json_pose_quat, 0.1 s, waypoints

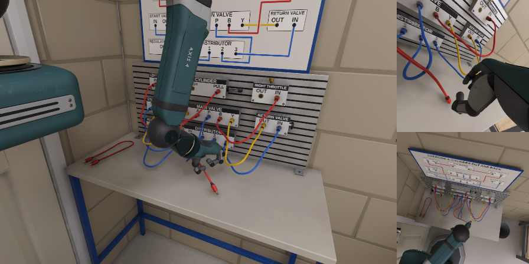R 456 -164 101, 28 1 -96, 80 -56 23, 12, tips 17 28 106, 17 67 107, 6 43 74. Camera -59 -391 466, 81 43 -39, 47 -88 2
{"arm": {"position": [0.456, -0.164, 0.101], "rotation": [0.063, 0.874, 0.465, 0.125], "gripper": 0.012, "thumb": [0.017, 0.028, 0.106], "index": [0.017, 0.067, 0.107], "middle": [0.006, 0.043, 0.074]}}

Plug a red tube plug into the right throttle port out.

{"arm": {"position": [0.472, -0.176, 0.053], "rotation": [0.062, 0.883, 0.443, 0.143], "gripper": 0.013, "thumb": [0.017, 0.027, 0.106], "index": [0.017, 0.066, 0.107], "middle": [0.006, 0.043, 0.075]}}
